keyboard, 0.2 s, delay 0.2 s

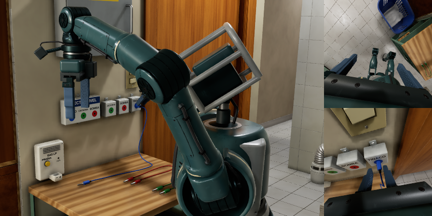R -91 409 1974, -53 70 48, 69 2 73, 29. L -200 222 997, 0 100 0, 10 0 99, 110. Base. Camera 690, 0 21 98, 100 -2 0

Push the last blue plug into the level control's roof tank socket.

R> d2 f5 s44 q8
